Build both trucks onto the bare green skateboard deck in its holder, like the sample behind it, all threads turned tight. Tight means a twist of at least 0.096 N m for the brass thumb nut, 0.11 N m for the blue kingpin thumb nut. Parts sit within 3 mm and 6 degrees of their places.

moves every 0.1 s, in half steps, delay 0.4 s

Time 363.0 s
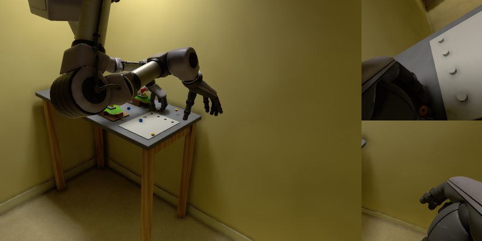C525 R522588450500600500577500564096t515488623i526605624m505606625r484606622l460602603e452548371 L478639575500600500406500534022t515472625i522435625m505434626r489460566l473462559e405564531

Lt500494500i499506500m500506500
Lt500494500i499506500m500506500
Lt500494500i499506500m500506500
Lt500499499m500506499
Lt500493497i500504498m500503498
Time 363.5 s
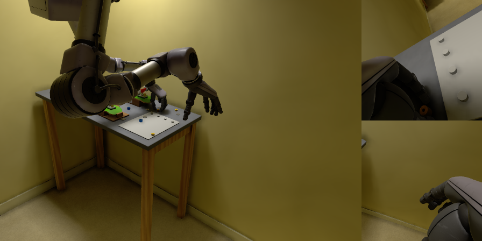C525 R522588450500600500577500564096t515488623i526605624m505606625r484606622l460602603e452548371 L478639576500600500406500534014t515468625i522438626m505439626r489460566l473462559e405564531

Lt501485494i500505497m500505496r500500497l500500498
Lt502479493i499507497m500506496
Lt502482494m500508496r500500497l500500497
Li499509497r500500497
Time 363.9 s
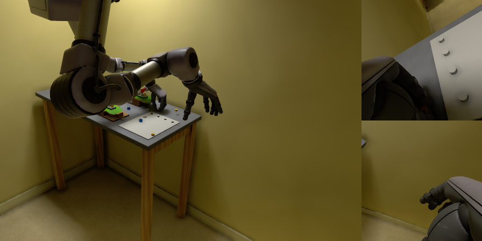C525 R522588450500600500577500564096t515488623i526605624m505606625r484606622l460602603e452548371 L478639576500600500406500534008t515466625i521443626m505443626r489460566l473462559e405564531

Lt501488496i499509497m500508497l500500498
Lt500491497i499508497m500506497r500500497l500500498
L500496500t500490497l500500498
L498474501500498500500r500499497l500499498
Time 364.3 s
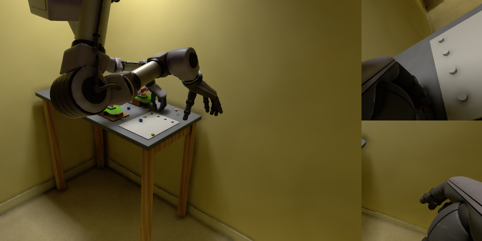C525 R522588450500600500577500564096t515488623i526605624m505606625r484606622l460602603e452548371 L478639575500600500406500534005t516462624i521442626m505443625r489459563l473462556e405564531

L494448502500494500500i500506498m500505498l500499498
L485426503500482500500
L474418504500468500500t500487496r500499498l500499498
L461430508500456500500t500486495i499507497m500506497
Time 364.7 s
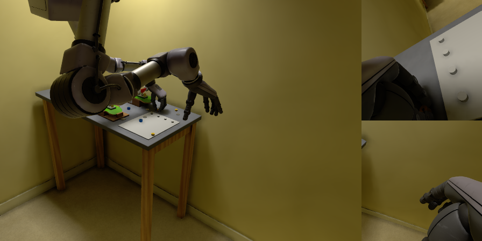C525 R522588450500600500577500564096t515488623i526605624m505606625r484606622l460602603e452548371 L478639575500600500406500534005t516463624i521443625m505443625r489459559l473462554e405564531

L455448510500446500500t501485495i499509497m500507497r500499499l500499499
L452460512500440500500t501484494
L451466511498438501500l500499500
L449468512498438501500m500508496
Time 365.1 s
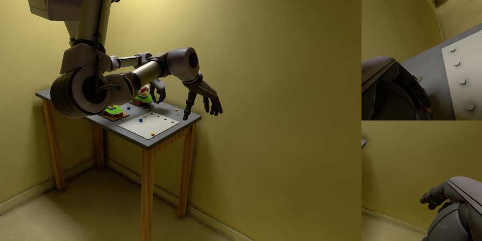C525 R522588450500600500577500564096t515488623i526605624m505606625r484606622l460602603e452548371 L475625576501600500403501522005t516463624i521443625m505443625r488458557l473461552e398567526

L449466512500438500500
L451468511500438500500
L454468511500438500500
L457472512501444502500
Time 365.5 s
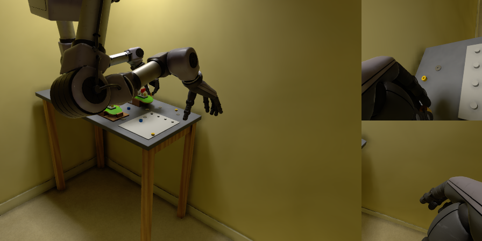C525 R522588450500600500577500564096t515488623i526605624m505606625r484606622l460602603e452548371 L466616578500600500401500483005t516463624i521442626m505443625r488457556l472460551e388569516

L464476508501454502500
L478486504501472502500
hold
Lt500490497i499507498m500505498
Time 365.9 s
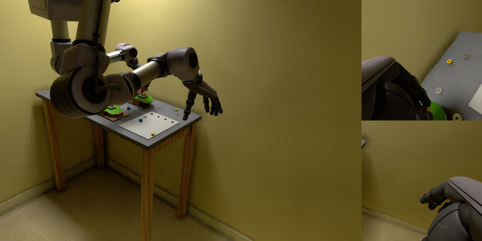C525 R522588450500600500577500564096t515488623i526605624m505606625r484606622l460602603e452548371 L455609581501600500418500442005t516463624i521442626m505443625r488457556l472460551e383569507

hold
Li499507497
hold
hold
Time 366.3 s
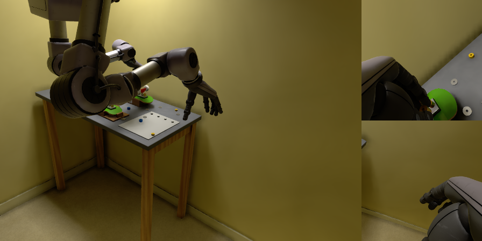C525 R522588450500600500577500564096t515488623i526605624m505606625r484606622l460602603e452548371 L450606582500600501433501426005t516463624i521442626m505443625r488457556l472460551e383568503

hold
hold
B497502500
B489508500
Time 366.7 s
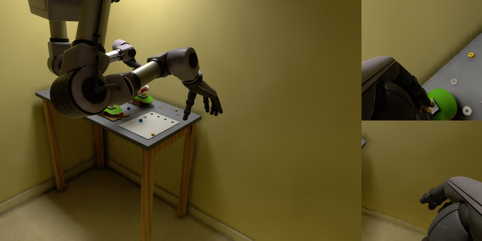C525 R522588450500600500577500564096t515488623i526605624m505606625r484606622l460602603e452548371 L450606582500600501433500426006t515463624i521443625m505443625r488457556l472460551e383568503

B478517501
L496502501 B466526501
B456533501
B451537501
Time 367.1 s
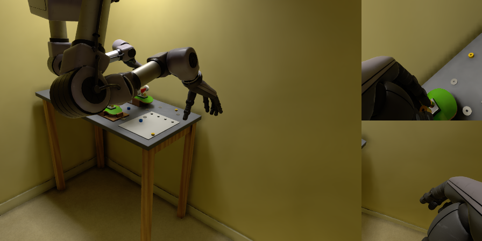C525 R521587450500600500577500564096t515488623i526605624m505606625r484606622l460602603e450548371 L449606582500600501433501426006t515463624i521443625m505443625r488457556l472460551e381568502

B450538501
B451537501
B455534501
B464527501
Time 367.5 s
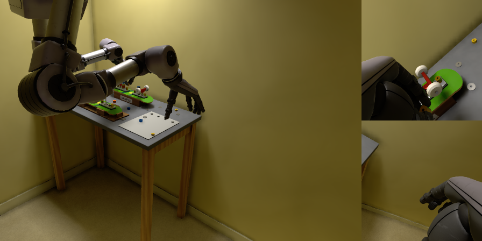C525 R503588449500600500577500564096t515488623i526605624m505606625r484606622l460602603e436548370 L431606581500600501433500426006t515463624i521443625m505443625r488457556l472460551e367568502

B475519500
B486510500
hold
hold
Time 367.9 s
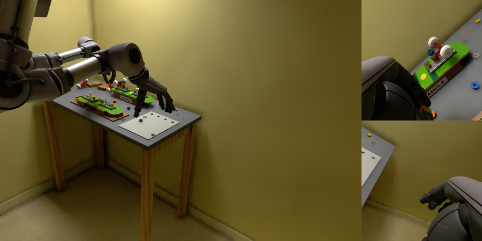C525 R476588448500600500577500564096t515488623i526605624m505606625r484606622l460602603e407548369 L404606580500600501433500425006t515463624i521443625m505443625r488457556l472460551e337568501

hold
hold
hold
L490502503500486500500
